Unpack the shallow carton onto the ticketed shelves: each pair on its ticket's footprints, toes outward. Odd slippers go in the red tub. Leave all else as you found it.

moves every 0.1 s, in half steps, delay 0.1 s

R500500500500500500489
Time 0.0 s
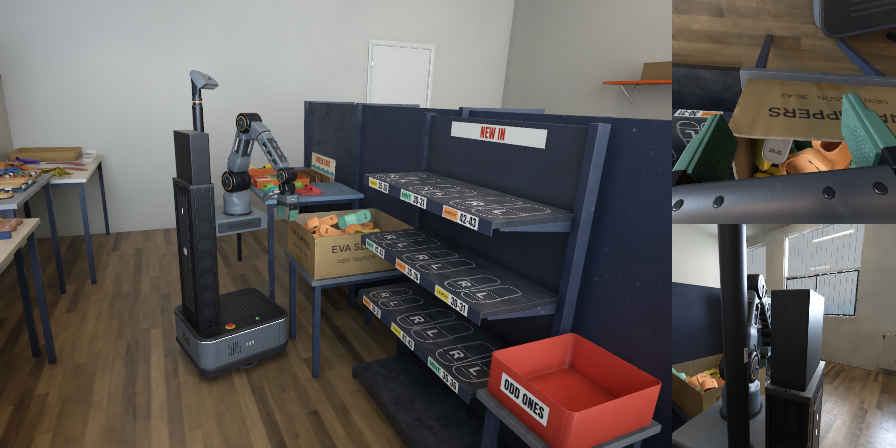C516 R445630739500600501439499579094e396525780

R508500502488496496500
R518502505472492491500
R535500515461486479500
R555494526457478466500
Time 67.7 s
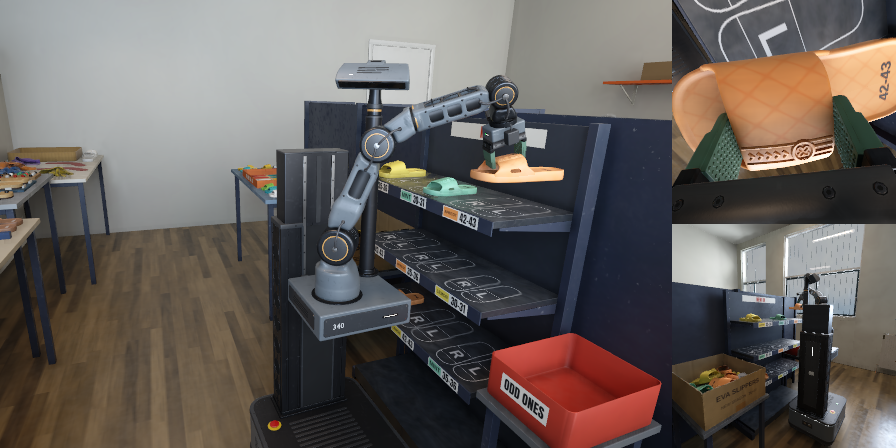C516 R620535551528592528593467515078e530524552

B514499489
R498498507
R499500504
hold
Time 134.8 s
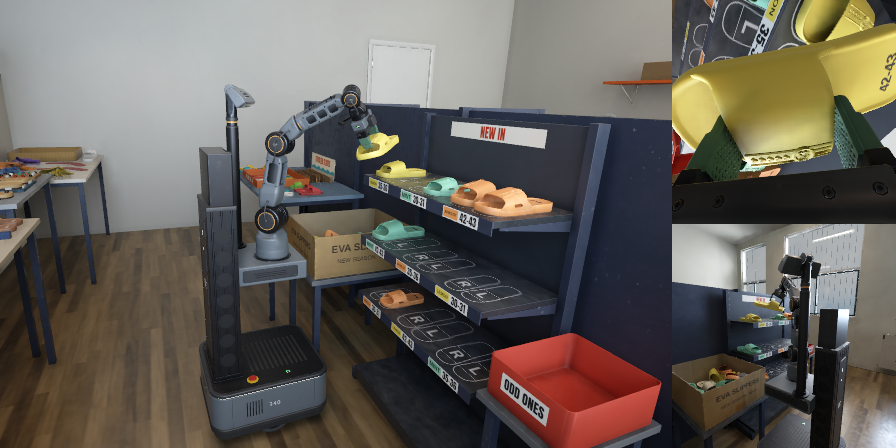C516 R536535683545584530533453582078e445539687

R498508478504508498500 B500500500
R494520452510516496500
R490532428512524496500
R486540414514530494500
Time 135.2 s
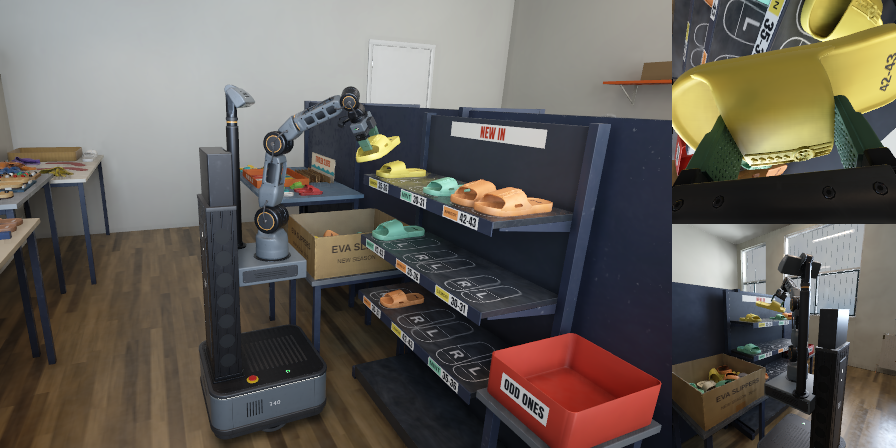C516 R536538678547583531537450578078e443539687

R480548402514532494500
R474554394512534496500
R470560394510532498500
R466566396508530502500
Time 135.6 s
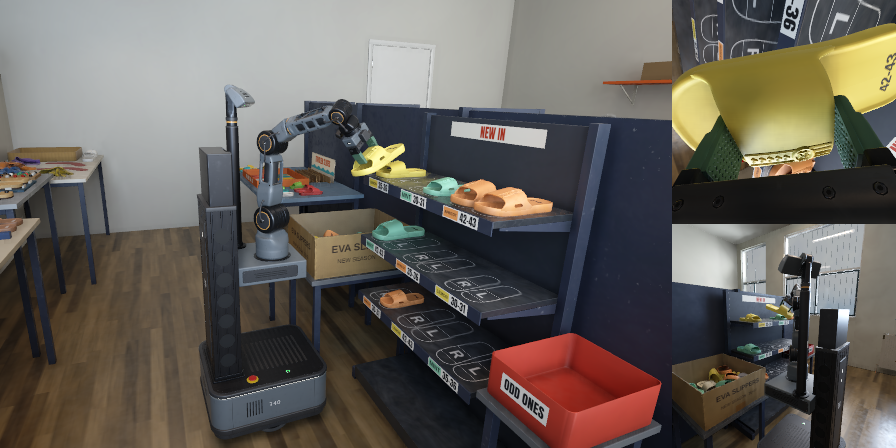C516 R532548657557578526552441562078e437538688

R462574400506524506500
R462584406506520508500
R462592416506514510500
R464600424504510514500
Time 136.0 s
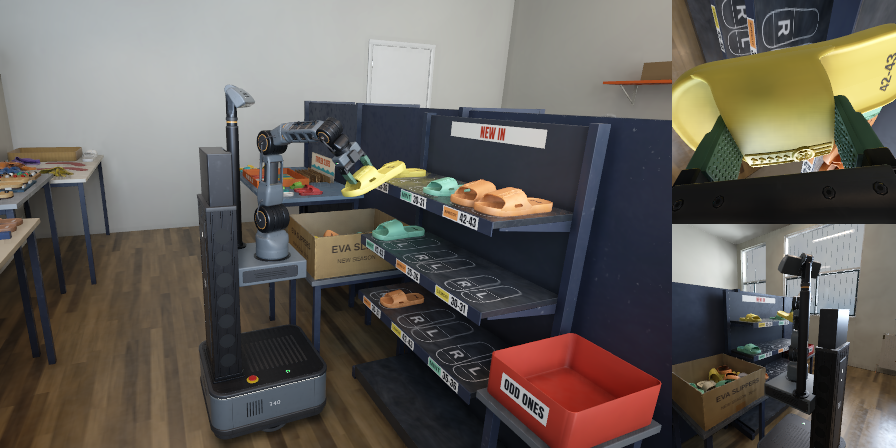C516 R524564636559578520564439547078e437538687

R472610434504506516500
R480616442504502518500
R486620450504500518500
R492624456504502516500
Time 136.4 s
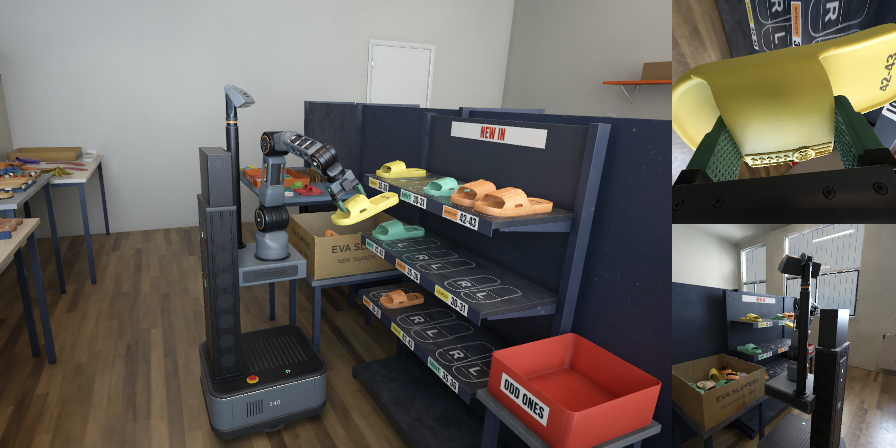C516 R517587621551583520572445542078e442539680

R500624460502502514500
R504624464502500514500
R506624470502500514500
R508624474502500512500
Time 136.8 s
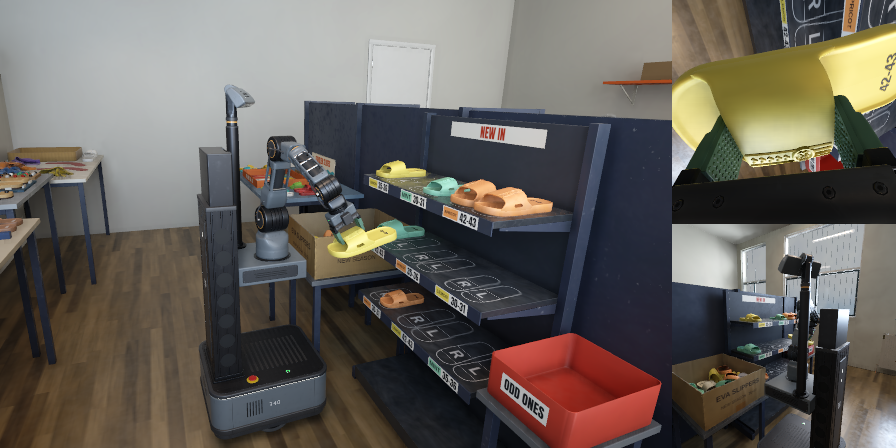C516 R517614612541588522579453540078e451543667

R512624476500500510500
R516624478500500506500
R518622484502502504500
R522622486
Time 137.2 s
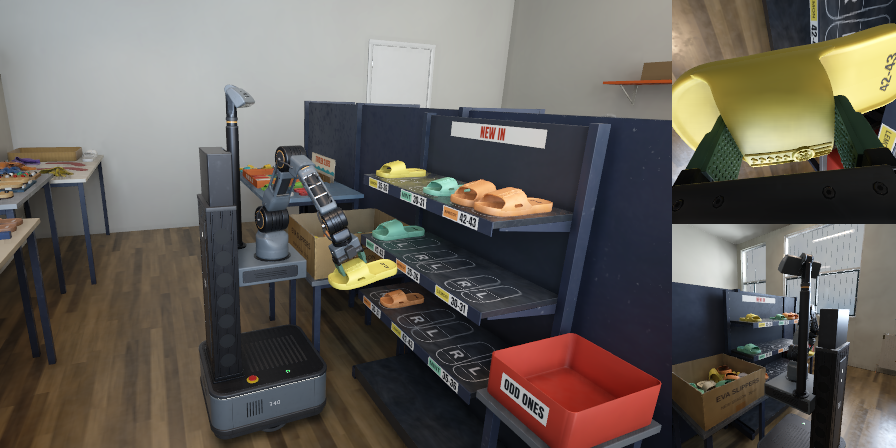C516 R519641607534591523582459540078e460551654

R528620488498504498500
R532620490
R538618496496504496500
R544614498496506496500
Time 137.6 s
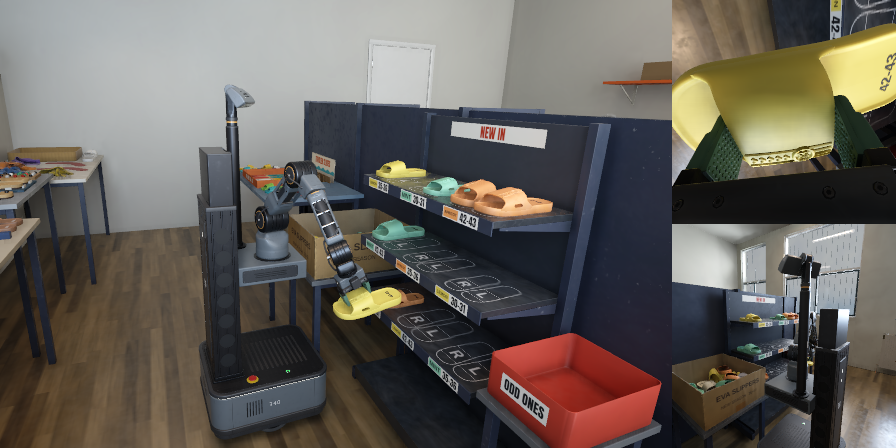C516 R524668604534591522583460538078e470564642

R546602502496508496500
R548586508496506496500
R548560512496504498500
R544534514
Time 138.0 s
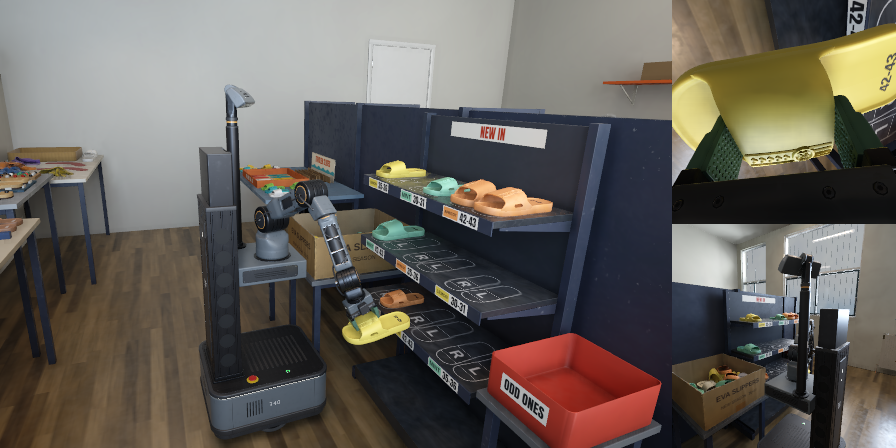C516 R533691605537591518584459535078e480580637

R528512510
hold
hold
hold
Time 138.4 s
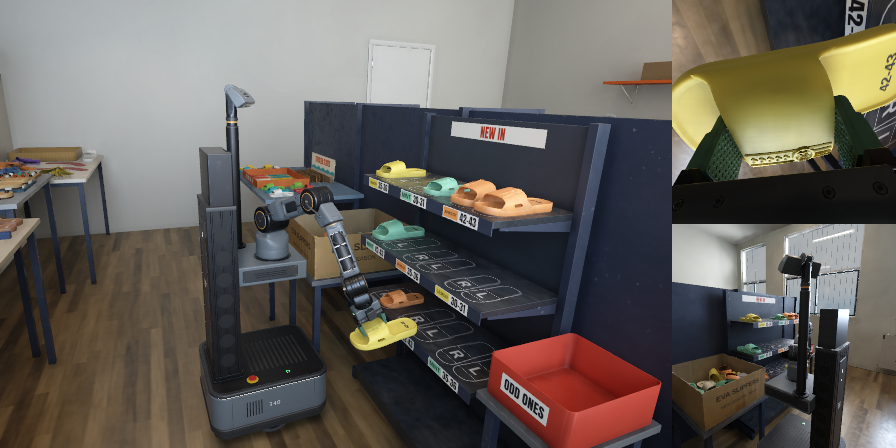C516 R539696607537591517584459535078e485584637

R524502510
R548506522
R566508532498502498500
R576508534
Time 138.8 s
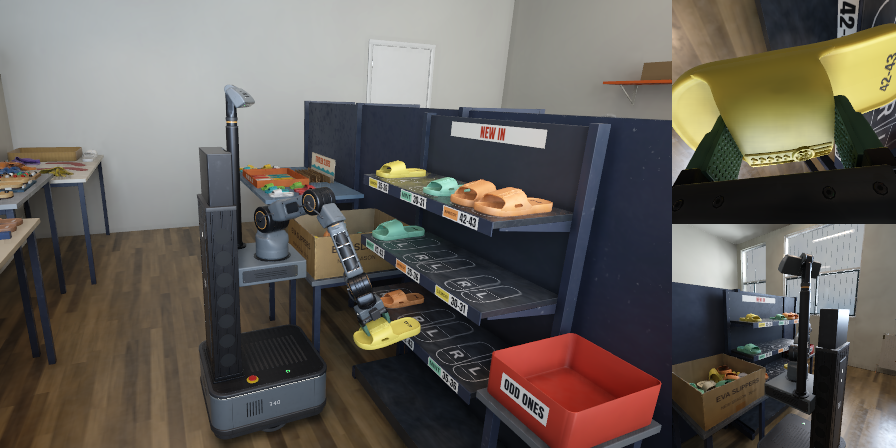C516 R544697609537591517584459535078e487586639

R582510538
R580512538
R572510534
R562510528
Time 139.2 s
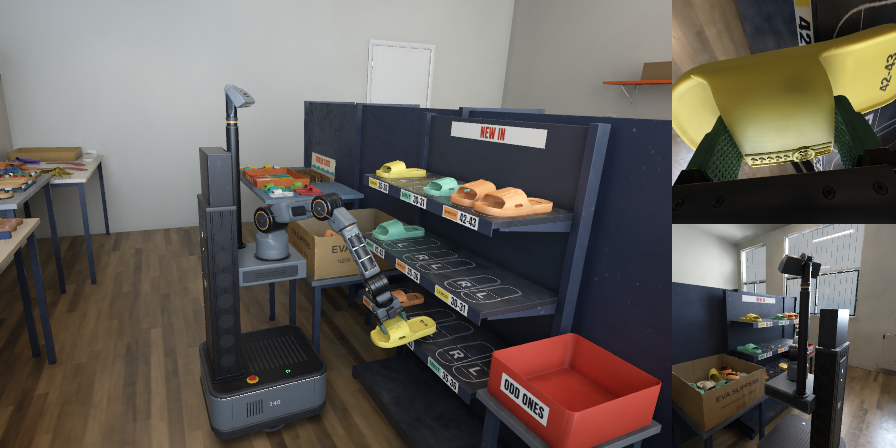C516 R561699617538591515584459535078e495593644

R546512520
R532512512
R520508508
R512506504500500500516
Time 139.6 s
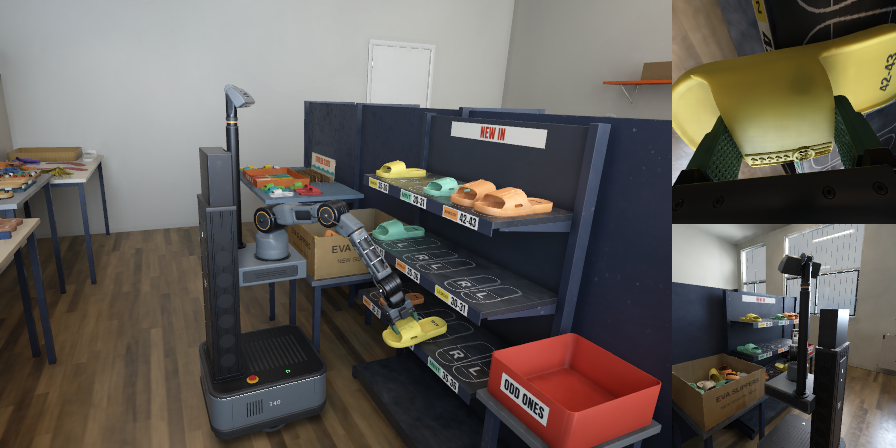C516 R572702621538591516584459535078e500600648

R506504502
hold
hold
hold
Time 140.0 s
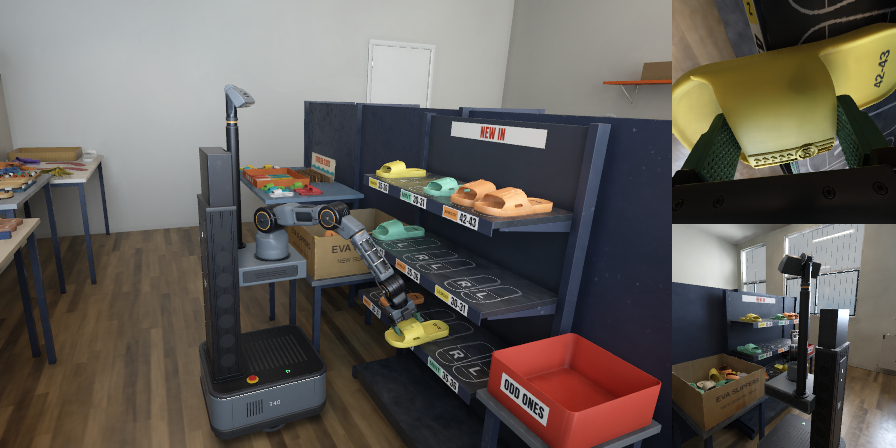C516 R574703622538591516584459535089e501602648

hold
R500498500500500498500
R500494500504500490500
R498488500510500478500
